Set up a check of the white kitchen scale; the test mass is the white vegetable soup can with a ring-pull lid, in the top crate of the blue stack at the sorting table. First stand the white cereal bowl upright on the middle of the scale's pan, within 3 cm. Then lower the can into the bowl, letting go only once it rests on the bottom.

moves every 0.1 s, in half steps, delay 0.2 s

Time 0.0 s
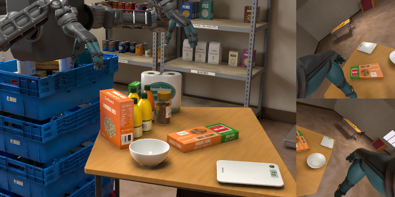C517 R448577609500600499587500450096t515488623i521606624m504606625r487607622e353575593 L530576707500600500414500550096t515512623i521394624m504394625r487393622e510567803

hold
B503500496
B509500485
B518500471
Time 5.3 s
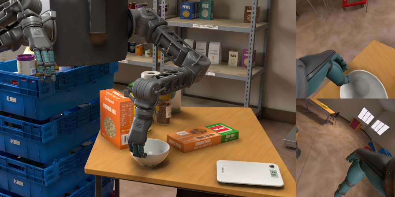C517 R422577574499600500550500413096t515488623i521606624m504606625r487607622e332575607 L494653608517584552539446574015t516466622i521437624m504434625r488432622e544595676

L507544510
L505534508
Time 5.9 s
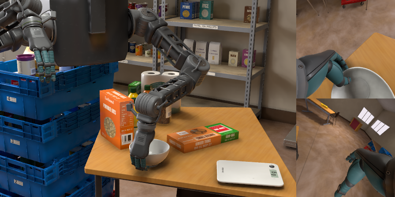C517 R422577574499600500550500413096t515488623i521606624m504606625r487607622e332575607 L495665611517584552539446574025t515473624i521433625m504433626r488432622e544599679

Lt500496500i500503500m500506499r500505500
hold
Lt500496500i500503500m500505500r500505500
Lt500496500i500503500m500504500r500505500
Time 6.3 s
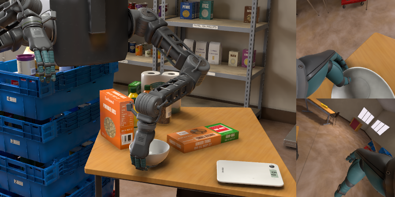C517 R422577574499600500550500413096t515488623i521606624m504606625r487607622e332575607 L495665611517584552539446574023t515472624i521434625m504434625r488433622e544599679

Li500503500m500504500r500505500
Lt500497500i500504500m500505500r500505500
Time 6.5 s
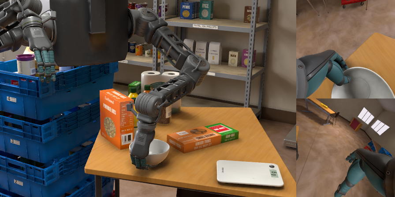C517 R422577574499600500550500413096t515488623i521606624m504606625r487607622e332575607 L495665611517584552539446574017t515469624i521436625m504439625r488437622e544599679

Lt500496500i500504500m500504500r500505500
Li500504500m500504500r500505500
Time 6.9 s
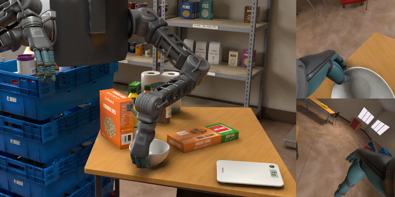C517 R422577574499600500550500413096t515488623i521606624m504606625r487607622e332575607 L495665611517584552539446574009t515466624i521440625m504444625r488443622e544599679

Lt500496500i500504500
Lt500501500i500504500m500500499
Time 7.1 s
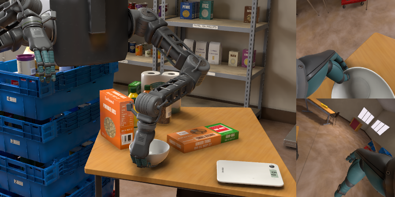C517 R422577574499600500550500413096t515488623i521606624m504606625r487607622e332575607 L495665611517584552539446574004t515463624i521443625m504446625r488446622e544599679

Lt500498499i500501500m500501499r500503500
Lt502478492i499510496m500507497r500503500
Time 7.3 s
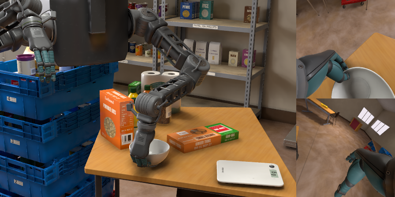C517 R422577574499600499550500413096t515488623i521606624m504606625r487607622e332575607 L495665611517584552539446574002t515463625i521445625m504448626r488448622e544599679

Lt505460478i498520489m501512494
Lt508451466i498528483m501516491
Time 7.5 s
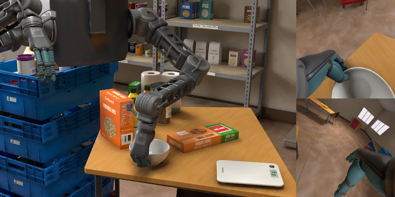C517 R422577574499600500550500413096t515488623i521606624m504606625r487607622e332575607 L495665611517584552539446574002t515464625i521446626m504448625r488449622e544599679

L500490498m501517490
L500470498t507454467r500501500
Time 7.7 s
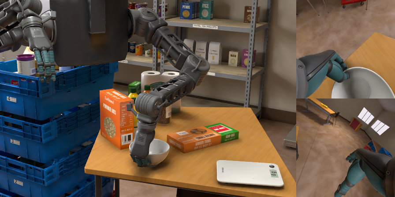C517 R422577574499600500550500413096t515488623i521606624m504606625r487607622e332575607 L495665611517584552539446574000t515460624i521446625m504449625r488451622e544599679

L502450498t507455468i497529483
L502438498
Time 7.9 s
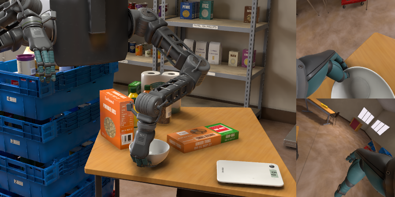C517 R422577574499600500550500413096t515488623i521606624m504606625r487607622e332575607 L495665611517584552539446574000t516459623i522446625m505448625r488451622e545599679

L500442498
L498454498
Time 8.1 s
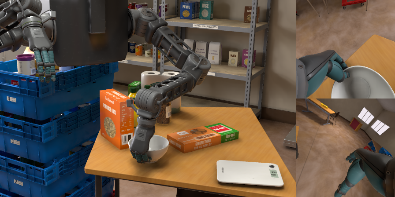C517 R422577574499600500550500413096t515488623i521606624m504606625r487607622e332575607 L495660611517584551539446575000t516458623i521446625m505448625r488452622e546598679

L500472500
hold
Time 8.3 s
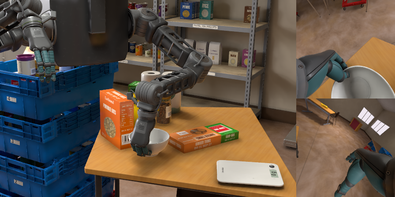C517 R422577574500600500550500413096t515488623i521606624m504606625r487607622e332575607 L495654611517584551539446575000t516459623i521446625m505448625r487452622e547596679

L500496500
Lm500518489
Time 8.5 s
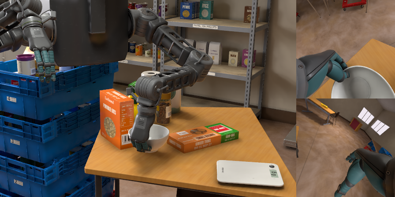C517 R422577574499600500550500413096t515488623i521606624m504606625r487607622e332575607 L495650611517584551539446575000t516458623i521446625m505448625r487452622e547595678

hold
L504498494502504500500
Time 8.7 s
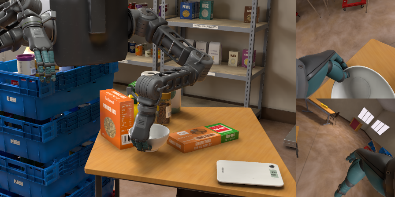C517 R422577574499600500550500413096t515488623i521606624m504606625r487607622e332575607 L495650611517584552539446575000t516458623i521446625m505448625r487452622e547595678

L511496487502514500500
L528494472502522498500t506456469
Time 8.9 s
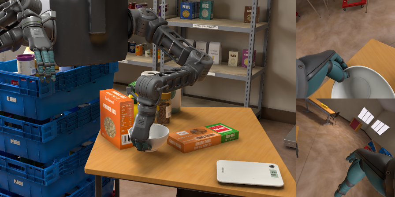C517 R422577574499600500550500413096t515488623i521606624m504606625r487607622e332575607 L495650611517584552539446575000t516459623i521446625m505448625r488452622e547594678

L549490456502530498500
L566488445502536500500
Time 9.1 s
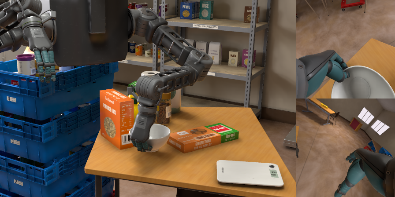C517 R422577574499600500550500413096t515488623i521606624m504606625r487607622e332575607 L496650610519584551543446573000t516458623i521446625m505448625r488452622e547594678

L580488444502538500500e490466473
L586488451502536500500
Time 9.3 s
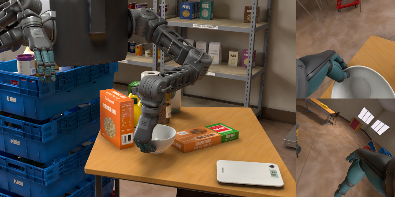C517 R422577574499600500550500413096t515488623i521606624m504606625r487607622e332575607 L501649605525583549550445568000t516459623i521446625m505448625r488452622e546592675

L593488459502536500500
L596490470500538500500
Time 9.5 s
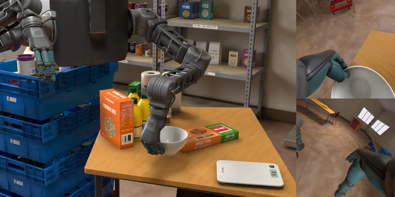C517 R422577574499600499550500413096t515488623i521606624m504606625r487607622e332575607 L510648599532583545559445560000t516459623i521446625m505448625r488452622e545589672

L599492482500538498500
L602494496502538498500
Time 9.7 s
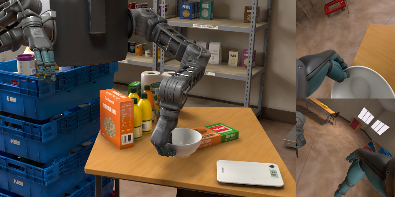C517 R422577574499600499550500413096t515488623i521606624m504606625r487607622e332575607 L520647594537583541566446551000t516459623i521446625m505448625r488452622e544586670

L603496506502538498500
L602500518500538498500
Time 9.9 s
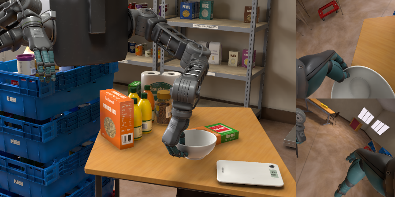C517 R422577574499600499550500413096t515488623i521606624m504606625r487607622e332575607 L530646592542584535573446542000t516459623i521446625m505448625r488452622e544584669

L599506528500538498500
L591512533502538498500t506456470m501519489
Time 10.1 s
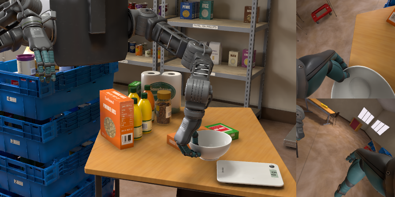C517 R422577574499600499550500413096t515488623i521606624m504606625r487607622e332575607 L541646592547584529578446532000t516459623i521446625m505448625r488452622e545583670

L575520532502534500500e524496528
L552524526502528500500
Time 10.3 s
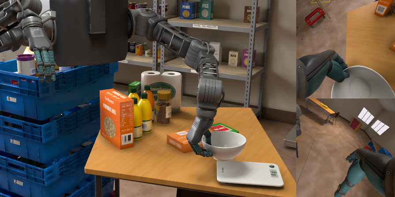C517 R422577574500600500550500413096t515488623i521606624m504606625r487607622e332575607 L552647594550584522581446521000t516459623i521446625m505448625r488452622e549583673

L531524518502520498500
L513518507500512498500
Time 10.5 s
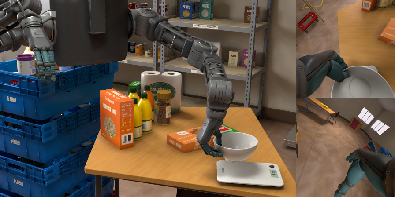C517 R422577574500600500550500413096t515488623i521606624m504606625r487607622e332575607 L561649597553584515583446510000t516459623i521446625m504449625r488452622e551583676

L502508502
hold
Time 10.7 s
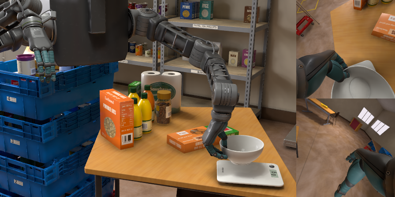C517 R422577574500600500550500413096t515488623i521606624m504606625r487607622e332575607 L565652599554584511584446503000t516459623i521446625m504449625r488452622e553583678

hold
L508516503
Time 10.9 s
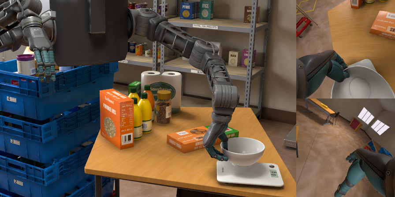C517 R422577574499600500550500413096t515488623i521606624m504606625r487607622e332575607 L565653600554584510584446501000t516459623i521446625m504449625r488452622e553584678

L513534507500500498500
L508538505
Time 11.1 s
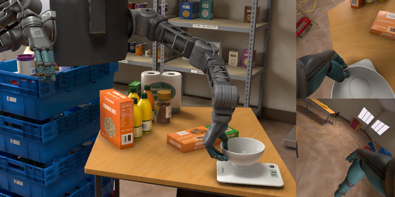C517 R422577574499600500550500413096t515488623i521606624m504606625r487607622e332575607 L565653600554584510584446501000t516459623i521446625m504449625r488452622e553584678

L502528500t505456470m502519487
L500522498
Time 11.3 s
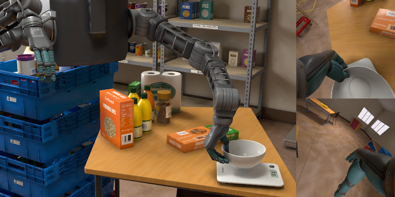C517 R422577574499600499550500413096t515488623i521606624m504606625r487607622e332575607 L567657601554584510584446501000t516459623i521446625m504449625r488452622e552585678

L500518500
L502512502
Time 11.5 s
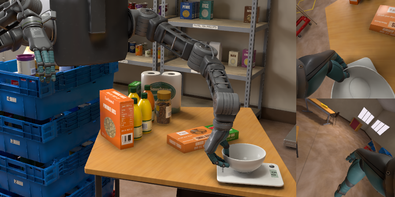C517 R422577574499600500550500413096t515488623i521606624m504606625r487607622e332575607 L567660601554584510584446501000t516459623i521446625m504449625r488452622e551587678

hold
hold
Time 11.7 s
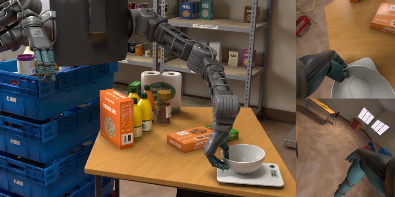C517 R422577574499600499550500413096t515488623i521606624m504606625r487607622e332575607 L567662600554584509584446502000t516459623i521446625m504449624r488452622e551587678

Li497529482m502518488r501506497
hold
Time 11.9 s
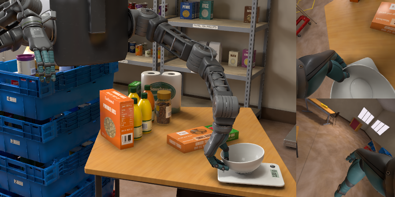C517 R422577574499600499550500413096t515488623i521606624m504606625r487607622e332575607 L567662600554583509584445502000t516459623i521446625m504449624r487452622e550588677

L500506502t503465480i498523488m501514492r501504498
Lt500487495i499508497m501505498r500499500
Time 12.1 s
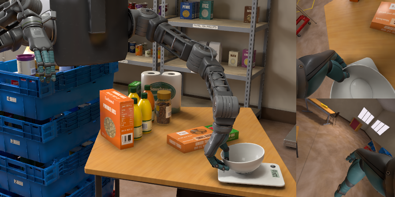C517 R422577574499600499550500413096t515488623i521606624m504606625r487607622e332575607 L567662600555583509584445502000t516459623i521446625m504449624r487453622e550588677

Lt500501500i500499500m500499500r500497501
Lt500503500i500497500m499497500r500495501
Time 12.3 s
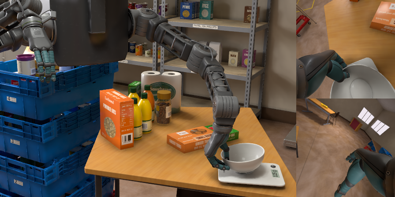C517 R422577574499600500550500413096t515488623i521606624m504606625r487607622e332575607 L567662600555583510584445502000t516459623i521446625m504450624r488454621e550588677

Lt500504500i500495500m499495500r500494500
Lt500512500i500486500m500485500r500483500
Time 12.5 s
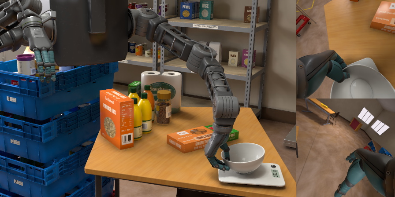C517 R422577574499600499550500413096t515488623i521606624m504606625r487607622e332575607 L567662600555583509583445502000t516461624i521445625m505449625r487452622e550588677

Lt499513500i500489501r500486500
Lt499511499i500493500r500490499
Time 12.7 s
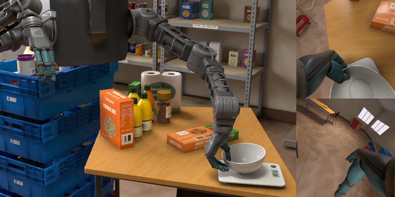C517 R422577574499600500550500413096t515488623i521606624m504606625r487607622e332575607 L567663600555583510583445502004t516464624i521443625m504446625r488449622e550588677

Lt499504500m500496501r500494500
Lt500499500
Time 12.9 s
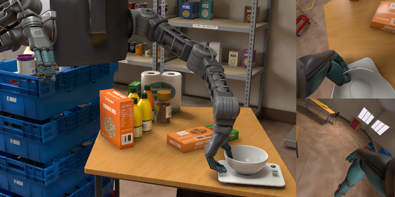C517 R422577574499600499550500413096t515488623i521606624m504606625r487607622e332575607 L567663601555583510584445502022t516472624i521434625m504436625r487438622e550588677

L500494500t500499500i500498500m500498500r500496500
L492476501t500499500m500498500r500497500
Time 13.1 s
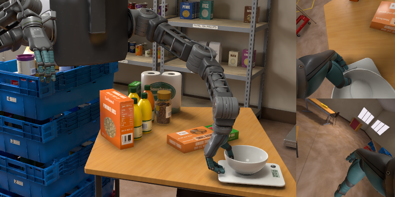C517 R422577574499600500550500413096t515488623i521606624m504606625r487607622e332575607 L567663601555583510584445501029t515477624i521433625m504433625r487435621e550588677

L486454499
L484440499500500502500
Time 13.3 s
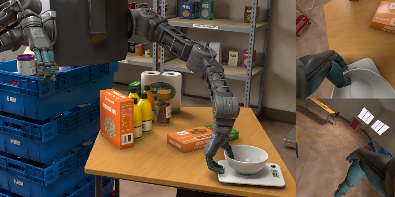C517 R422577574499600499550500413096t515488623i521606624m504606625r487607622e332575607 L567663601555583510584445501028t515476624i521432625m504432625r487432622e550588677

L482432501500502504500t500507500i500493500m500493500r500493500
L473424514499502508500t500519500i500481500m500482500r500482500e532468526
